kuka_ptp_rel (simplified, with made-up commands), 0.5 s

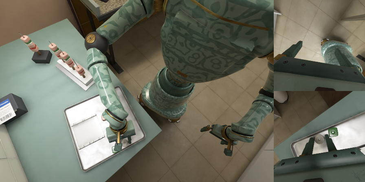R joints 78 27 -85 82 85 -66 -155, 600 -65 772, 28 33 -90, 77 -64 0, 38. L joints -9 34 -4 124 71 -120 62, 305 323 674, 0 0 -100, 0 -100 0, 110. Torso joints 248. Base. Camera 606 -28 1413, -37 -19 -91, -54 84 5

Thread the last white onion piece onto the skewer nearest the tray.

R: PTP_REL {A1 -0.05, A2 -0.09, A3 0.00, A4 -0.14, A5 0.06, A6 0.03, A7 -0.11}
R: GRIP(28.5)
